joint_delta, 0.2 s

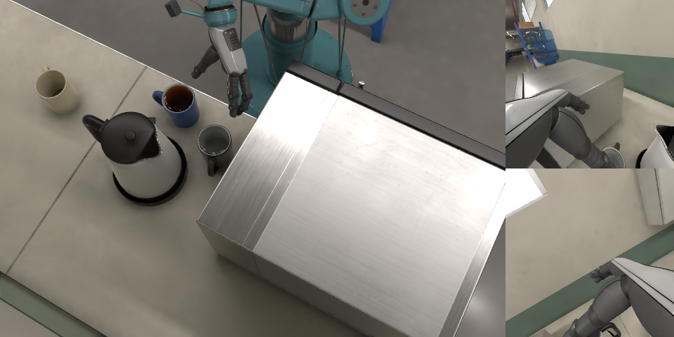R joints 46 35 -10 127 45 -86 100, 505 -187 585, 45 81 -39, 85 -52 -11, 96, tips 15 -12 123, 21 106 124, 4 106 125. L joints 46 13 -62 99 -4 -113 133, 511 104 284, 51 -16 -85, -29 -96 0, 96, tips 15 12 123, 21 -106 124, 5 -107 125. Torso joints 500. Camera 904 479 1312, -26 -21 -94, -48 87 -6

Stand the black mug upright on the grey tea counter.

L494498515515489486483500t500500500i500500500m500500500
